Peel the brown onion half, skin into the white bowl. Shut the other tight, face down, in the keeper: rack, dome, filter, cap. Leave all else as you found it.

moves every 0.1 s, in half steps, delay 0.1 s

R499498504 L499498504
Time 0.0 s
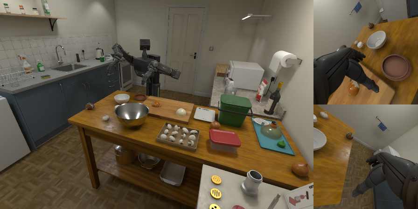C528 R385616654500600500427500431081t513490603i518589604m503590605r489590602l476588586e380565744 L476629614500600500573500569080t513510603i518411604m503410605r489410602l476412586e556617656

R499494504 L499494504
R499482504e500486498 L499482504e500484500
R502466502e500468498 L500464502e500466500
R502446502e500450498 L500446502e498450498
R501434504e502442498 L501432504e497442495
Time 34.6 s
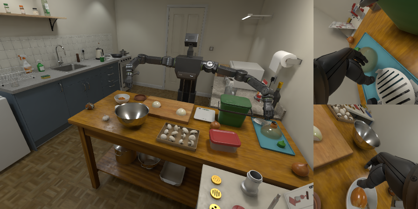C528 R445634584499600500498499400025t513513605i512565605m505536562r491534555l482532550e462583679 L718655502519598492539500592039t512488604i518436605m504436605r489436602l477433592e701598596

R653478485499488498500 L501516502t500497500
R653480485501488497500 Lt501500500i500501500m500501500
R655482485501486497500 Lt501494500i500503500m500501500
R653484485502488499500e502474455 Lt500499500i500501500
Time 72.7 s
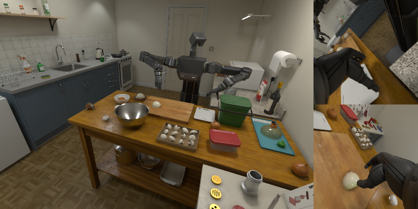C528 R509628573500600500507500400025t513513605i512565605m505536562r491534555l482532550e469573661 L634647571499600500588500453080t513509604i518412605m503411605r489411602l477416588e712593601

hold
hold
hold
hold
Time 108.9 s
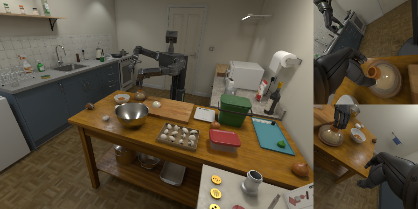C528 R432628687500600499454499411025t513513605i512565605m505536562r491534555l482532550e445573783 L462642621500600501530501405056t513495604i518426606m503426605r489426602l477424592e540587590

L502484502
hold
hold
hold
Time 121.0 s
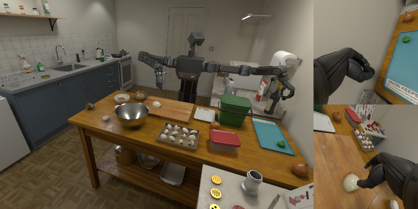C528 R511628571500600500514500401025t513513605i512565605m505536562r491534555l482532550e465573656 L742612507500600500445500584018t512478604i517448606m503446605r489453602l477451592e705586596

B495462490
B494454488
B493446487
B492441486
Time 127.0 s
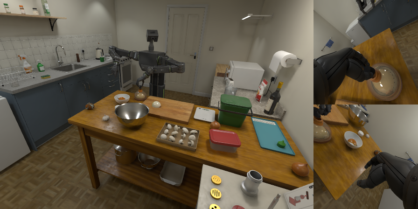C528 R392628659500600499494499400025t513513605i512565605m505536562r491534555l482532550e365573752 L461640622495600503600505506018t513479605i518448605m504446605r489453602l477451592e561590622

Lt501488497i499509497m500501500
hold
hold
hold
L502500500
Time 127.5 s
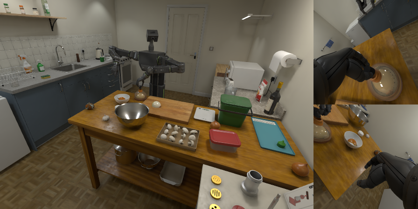C528 R392628659500600499494499400025t513513605i512565605m505536562r491534555l482532550e365573752 L461641622494600503600505506018t513478605i518448605m504446605r489453602l477451592e561590622

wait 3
L504500499
L505502497
L505504495
L503506497
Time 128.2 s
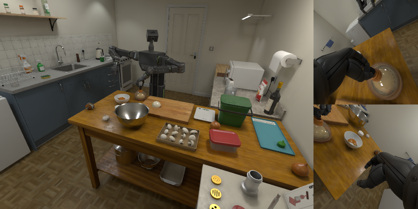C528 R392628659500600499494499400025t513513605i512565605m505536562r491534555l482532550e365573752 L461641622494600503600505506018t513478605i518448605m504446605r489453602l477451592e561590622

L502506498
hold
hold
hold
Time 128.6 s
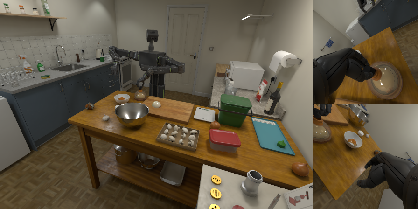C528 R392628659500600499494499400025t513513605i512565605m505536562r491534555l482532550e365573752 L462642621495600503600505506018t513478605i518448605m504446605r489453602l477451592e561590622

L500498502
L500498502499500496500
L497502503497500493500
L497506503496500491500
L497512503496500491500
L497518503
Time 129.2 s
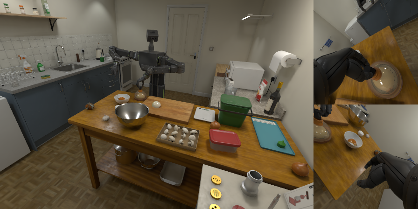C528 R392628659500600499493499400025t513513605i512565605m505536562r491534555l482532550e365573752 L461642621497600502600502506018t513478605i518448605m504446605r489453602l477451592e560590621

L500522502499500496500
L500522502
L502518502
L502512502
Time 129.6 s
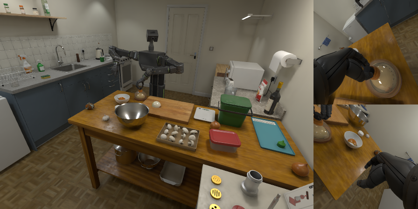C528 R392628659500600499494499400025t513513605i512565605m505536562r491534555l482532550e365573752 L461646621501600501600499506018t513478605i518448605m504446605r489453602l477451592e558591621

hold
hold
R491490502498508502500 Lt500491498i500507498
R477478501494516501500 Lt500497499i500502499m500501500
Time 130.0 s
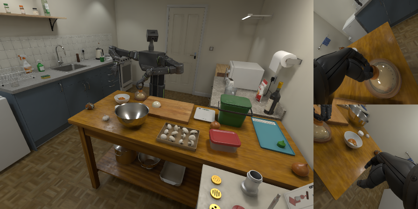C528 R392628659500600499493499400025t513513605i512565605m505536562r491534555l482532550e365573752 L461647621501600501600499506018t513478605i518448605m504446605r489453602l477451592e558592620

R454460502487532503500 L502494502t500501500i500499500m500499500
R432446504483546504500 L504484501500498500500t500501500i500499500m500498500r500498500l500498500
R405436504480560508500 L507464495500494502500t500502500i500498500m500497500r500497500l500497500
R387434504476570509500 L513440488499486506500t500502500i500498500m500497500r500496500l500496500
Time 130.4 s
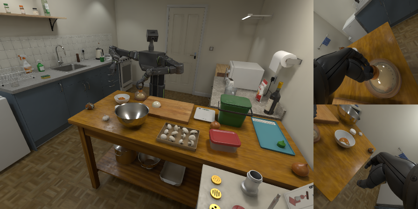C528 R386623659498600494479494402025t513513605i512565605m505536562r491534555l482532550e365573755 L461647621501600501600499506021t513480605i518447605m504445605r489453602l477451592e558591621

R383442503477570511500 L524416476498476510500t500505500i500493500m500494500r500492500l500493500e541472519
R391454503479564512500 L535396463497468516500t500505500i500491500m500493500r500488500l500489500e553466528
R414468500485550511500 L551388446496458520500r500488500l500490500
R438480501490536510500e500494490 L562388432493452521500t500501500r500491500l500491500
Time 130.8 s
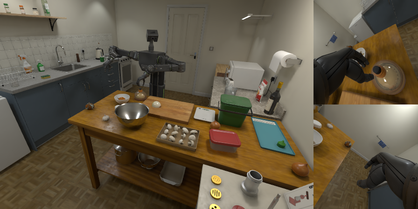C528 R365612659488598483442479421025t513513605i512565605m505536562r491534555l482532550e365573759 L465632617494600499598506520033t513485605i518439605m504438605r489442602l477441592e567586625

R467488501494520507500e500494490 L567402429494452519500
R485494501e501490494 L564420430492458517500
Re501496496 L551444444493468513500
L538464457494476509500
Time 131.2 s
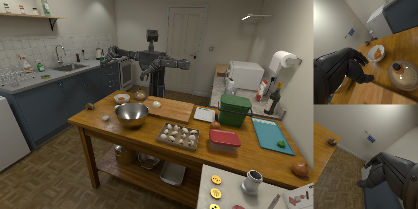C528 R359611659483597482434475430025t513513605i512565605m505536562r491534555l482532550e365572758 L474618606485599494589516542036t513485605i518437605m504437605r489436602l477434592e575584631

L522480476497486505500
hold
hold
hold
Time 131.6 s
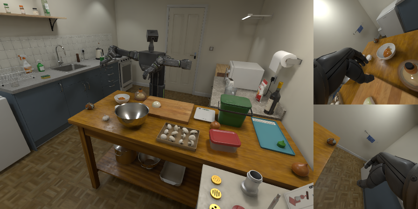C528 R358611659482597482433475430025t513513605i512565605m505536562r491534555l482532550e365572758 L478613600482598490583521551036t513485605i518437605m504437605r489436602l477434592e579585634

hold
L502500502
hold
R502498500
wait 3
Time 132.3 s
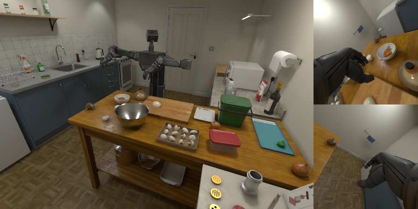C528 R358610659482597482434475430025t513513605i512565605m505536562r491534555l482532550e365572758 L478613600482598489583521551036t513485605i518437605m504437605r489436602l477434592e579585634

E498501
E484503
E458508
E424513
E391519
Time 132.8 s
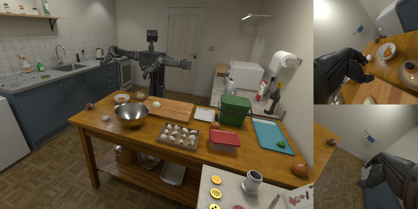C528 R358610659482597482434475430025t513513605i512565605m505536562r491534555l482532550e365572758 L478613600482598489583521551036t513485605i518437605m504437605r489436602l477434592e579585634

E365523
E350526
E349526
E360525
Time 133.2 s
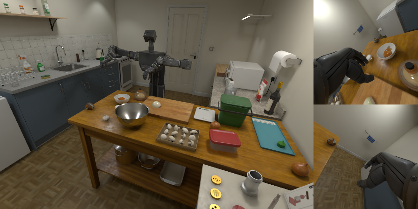C528 R358610659482597482434475430025t513513605i512565605m505536562r491534555l482532550e365572758 L478613600482598489583521551036t513485605i518437605m504437605r489436602l477434592e579585634

E383521
E416515
hold
hold
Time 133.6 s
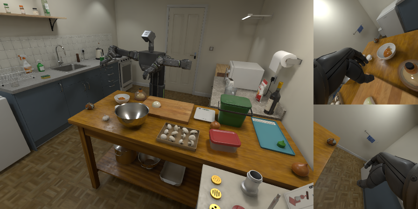C528 R358610659482597482434475430025t513513605i512565605m505536562r491534555l482532550e365572758 L478613600482598489583521551036t513485605i518437605m504437605r489436602l477434592e579585634

hold
hold
hold
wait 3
B500496503
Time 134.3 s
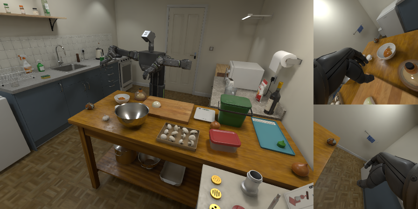C528 R358610659482597482434475430025t513513605i512565605m505536562r491534555l482532550e365572758 L478613600482598489583521551036t513485605i518437605m504437605r489436602l477434592e579585634

B500491507
B501485513
B501479517
B501473521
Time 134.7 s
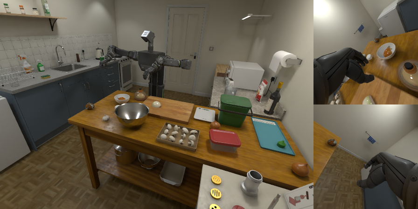C528 R357610657483597481435474428025t513513605i512565605m505536562r491534555l482532550e362572757 L479613601482598489582521553036t513485605i518437605m504437605r489436602l477434592e578585637

B501468525
B502464529
B503459534
R500500503 B503454537
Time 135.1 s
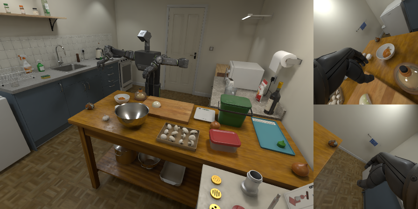C528 R352610654484597480441474424025t513513605i512565605m505536562r491534555l482532550e350572755 L477613608483598488578521559036t513485605i518437605m504437605r489436602l477434592e574585649

B504449541
B504445544
B504441548
B504438550
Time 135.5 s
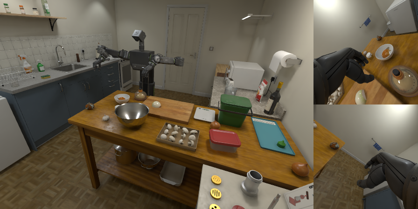C528 R344610648487597478450475417025t513513605i512565605m505536562r491534555l482532550e331572748 L473613617484598486570521568036t513485605i518437605m504437605r489436602l477434592e565585668

B505435553
B506432555
B506430557
B506428558
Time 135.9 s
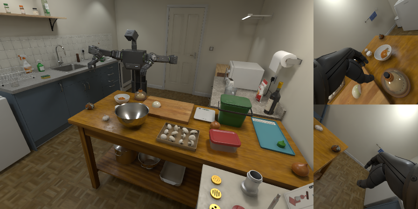C528 R335610639490597476464474410025t513513605i512565605m505536562r491534555l482532550e308572736 L468613628487598483559521578036t513485605i518437605m504437605r489436602l477434592e551585692

B506426560
B506424561
B506424562
B507424562
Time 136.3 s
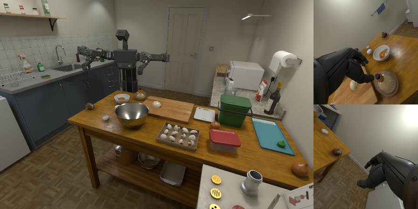C528 R325610625495597475481474405025t513513605i512565605m505536562r491534555l482532550e278572713 L458613640490598481543521588036t513485605i518437605m504437605r489436602l477434592e524585722

B507424562
B506424561
B506425560
B506427559
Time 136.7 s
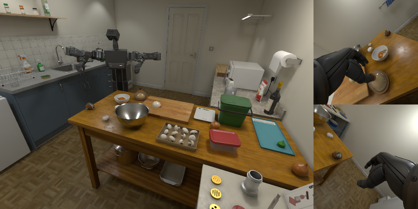C528 R320611613499597475496475403025t513513605i512565605m505536562r491534555l482532550e262572695 L449613648493598480529521593036t513485605i518437605m504437605r489436602l477434592e505585737

B506429558
B506431556
B505433554
B505436552
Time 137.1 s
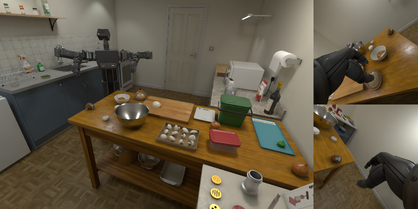C528 R316611600503597475512475404025t513513605i512565605m505536562r491534555l482532550e245572671 L437613655497598479514521597036t513485605i518437605m504437605r489436602l477434592e478585752

B504439549
B504443546
B504447543
B503452539
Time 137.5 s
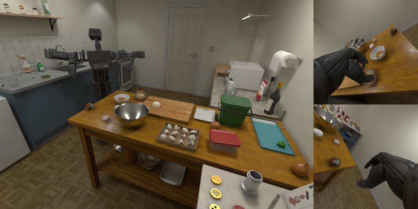C528 R314611588507597475525475407025t513513605i512565605m505536562r491534555l482532550e234572649 L427613660500598479500521598036t513485605i518437605m504437605r489436602l477434592e454585762

B503456535
B502461532
B502465528
B501471524
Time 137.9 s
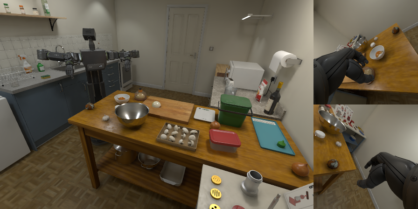C528 R315611580509597476534475410025t513513605i512565605m505536562r491534555l482532550e229572631 L420613662502598479490521597036t513485605i518437605m504437605r489436602l477434592e435585766

B501476519
B501482515
B501488510
B500494505
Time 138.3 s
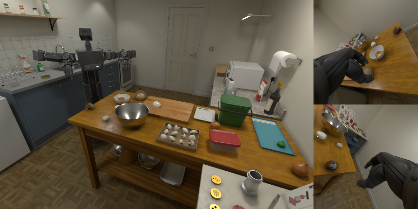C528 R315611575510597477539475411025t513513605i512565605m505536562r491534555l482532550e226572621 L415613663503598479485521597036t513485605i518437605m504437605r489436602l477434592e424585768

B500497502
B500496502
B501493503
B502489505
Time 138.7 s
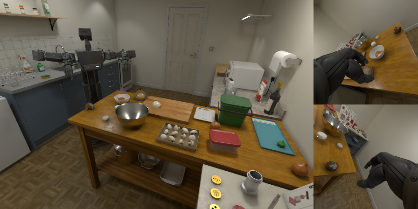C528 R315610575510597477540474412025t513513605i512565605m505536562r491534555l482532550e226572619 L415613663503598479485521597036t513485605i518437605m504437605r489436602l477434592e422585768

B503484507
B503480509
B504476511
B505473513
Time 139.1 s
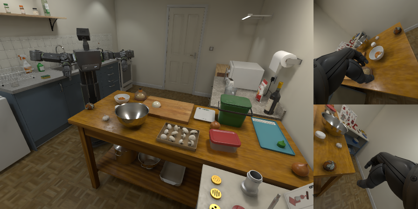C528 R313611570511597477542475413025t513513605i512565605m505536562r491534555l482532550e223572613 L412613661503598479483521596036t513485605i518437605m504437605r489436602l477434592e417585767

B505469515
B505466516
B506462517
B508459519
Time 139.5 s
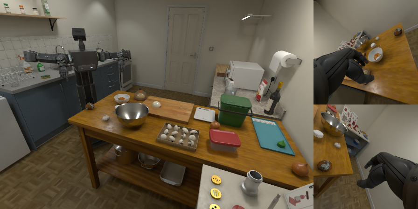C528 R311610562512597477545475415025t513513605i512565605m505536562r491534555l482532550e219572602 L405613657504598479478521595036t513485605i518437605m504437605r489436602l477434592e406585763

B508455521
B509452523
B509448524
B510446525
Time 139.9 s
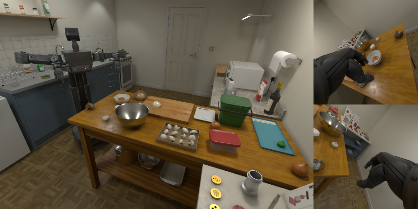C528 R307611550513597478550475417025t513513605i512565605m505536562r491534555l482532550e214572585 L396613650505598480473521594036t513485605i518437605m504437605r489436602l477434592e391585756

B510443526
B511440528
B511438529
B512436530
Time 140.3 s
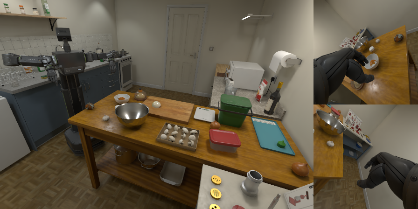C528 R304610534515597479557474422025t513513605i512565605m505536562r491534555l482532550e208572563 L384613641507598480466521591036t513485605i518437605m504437605r489436602l477434592e372585747

B512433531
B513431532
B513429533
B513428534
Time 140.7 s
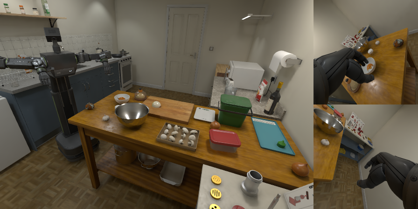C528 R301610516517597481563474427025t513513605i512565605m505536562r491534555l482532550e204572536 L372613629509598481458521588036t513485605i518437605m504437605r489436602l477434592e351585734

B514426535
B514426535
B514425535
B514424536
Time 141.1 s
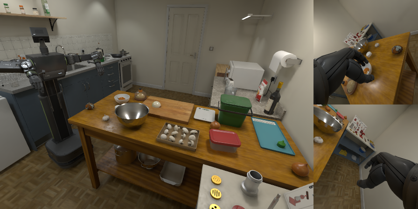C528 R301611496518597482570475433025t513513605i512565605m505536562r491534555l482532550e202572506 L360613615511598482449521583036t513485605i518437605m504437605r489436602l477434592e329585718

B515422536
B515422536
B515422536
B515422537
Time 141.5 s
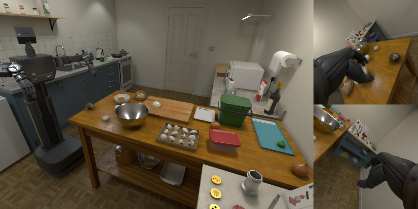C528 R302611474520597484577475441025t513513605i512565605m505536562r491534555l482532550e203572475 L349613599512598483441521578036t513485605i518437605m504437605r489436602l477434592e307585698

B515422536
B514423536
B514424536
B514425536
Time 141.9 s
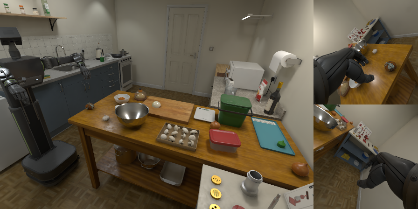C528 R306611453522597487582475449025t513513605i512565605m505536562r491534555l482532550e207572443 L339613582514598484433521571036t513485605i518437605m504437605r489436602l477434592e288585676

B514426535
B514427534
B513428533
B513429532
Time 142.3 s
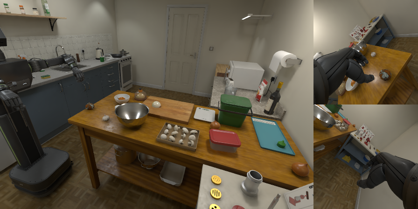C528 R312611433523597489587475458025t513513605i512565605m505536562r491534555l482532550e214572414 L332613565516598486426521564036t513485605i518437605m504437605r489436602l477434592e271585654

B513431532
B513434531
B512436530
B511438529
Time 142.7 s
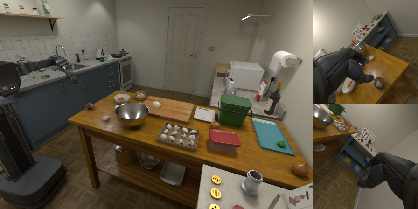C528 R318611415524597491590475466025t513513605i512565605m505536562r491534555l482532550e223572387 L327613549517598487421521557036t513485605i518437605m504437605r489436602l477434592e258585631

B510441528
B510444527
B510446525
B509449524
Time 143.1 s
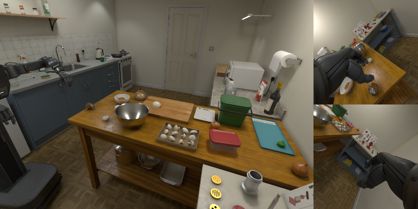C528 R326611401524597493593475473025t513513605i512565605m505536562r491534555l482532550e233572365 L323613535518598489417521551036t513485605i518437605m504437605r489436602l477434592e248585611

B508452522
B508456521
B507459519
B506462517
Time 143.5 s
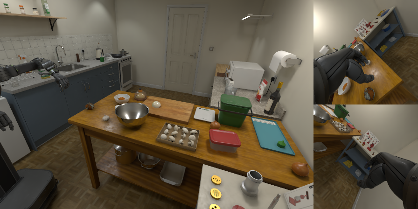C528 R332611390525597494594475479025t513513605i512565605m505536562r491534555l482532550e242572347 L321613523518598490414521546036t513485605i518437605m504437605r489436602l477434592e242585594

B506466516
B505470514
B504474512
B504477510
